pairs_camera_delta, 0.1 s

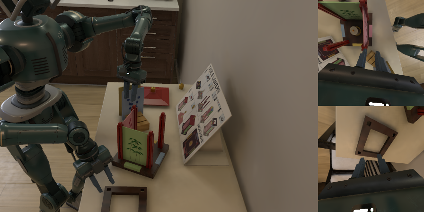R -176 256 961, 31 84 44, 78 -49 39, 36. L -117 -37 1180, -11 89 44, -84 -32 44, 24. Base. Camera 895, 5 -82 -57

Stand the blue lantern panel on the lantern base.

R: position x=+0 y=+0 z=+0 | L: position x=+0 y=-28 z=+47 rotation rx=+3.2 ry=+9.6 rz=+4.1 | base forward=+0 left=+0 turn_left=+0.0
